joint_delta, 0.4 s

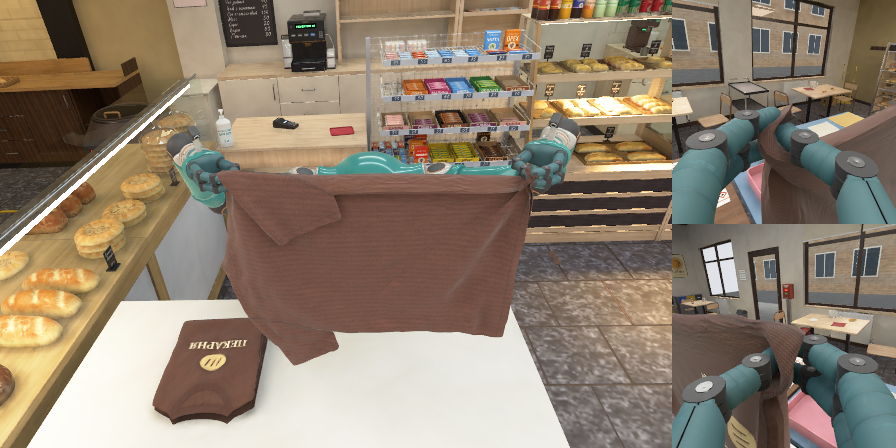R joints 95 64 -17 61 100 -60 71, 623 -291 1521, 77 64 1, 64 -77 0, 0, tips 0 -7 146, 12 5 147, -12 2 146. L joints 98 73 -36 68 -74 49 -102, 624 292 1517, 83 -56 0, -56 -83 0, 0, tips 0 2 145, 12 -10 150, -12 -13 143. Torso joints 486. Base. Camera 1397 -20 1910, -84 -7 -54, -4 100 -5

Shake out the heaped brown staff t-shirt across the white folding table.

R499501501499501500499500t500529482i500476487m500479488 L501500500499500501499500t500475483i500532484m500509497 B517558501
